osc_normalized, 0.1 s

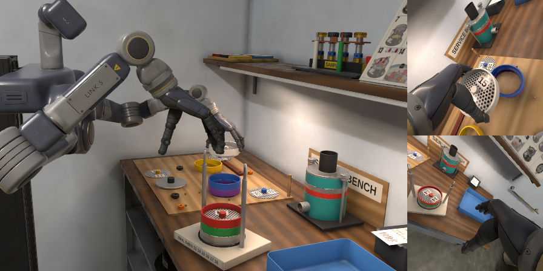R 340 -430 355, 0 0 -100, 100 0 0, 96, tips 15 -12 123, 21 106 124, 4 106 125, -13 107 122, -28 104 102. L 623 221 163, 0 0 -100, -84 55 0, 96, tips 15 19 119, 22 -114 120, 4 -113 122, -13 -111 119, -28 -106 101. Base. Camera 152 -1256 589, 25 94 -24, 97 -25 2

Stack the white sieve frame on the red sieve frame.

[-0.001, -0.002, -0.001, 0.000, 0.000, 0.000, -1.00, 0.000, 0.000, 0.000, 0.000, 0.000, 0.000, 0.000, 0.000, 0.000, 0.000, 0.000, 0.000, 0.000, 0.000, 0.000, -0.013, -0.136, 0.056, -0.001, -0.002, -0.022, -1.00, 0.000, 0.000, 0.000, 0.000, 0.000, 0.000, 0.000, 0.000, 0.000, 0.000, 0.000, 0.000, 0.000, 0.000, 0.000, 0.000, 0.000, 0.000]
